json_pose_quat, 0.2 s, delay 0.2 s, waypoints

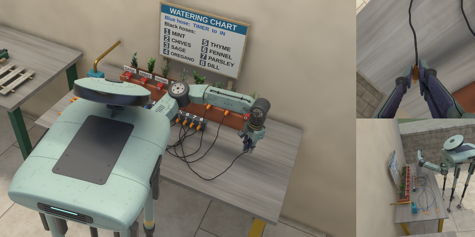R 471 -498 138, 0 0 -100, 74 67 0, 13. Base. Camera -701 -386 1320, 72 14 -67, 25 -97 6
{"arm": {"position": [0.471, -0.498, 0.138], "rotation": [0.001, 0.405, 0.915, 0.000], "gripper": 0.013}, "base": [0.000, 0.000, 0.000]}

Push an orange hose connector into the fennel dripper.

{"arm": {"position": [0.559, -0.466, 0.147], "rotation": [0.002, 0.256, 0.967, -0.001], "gripper": 0.000}}
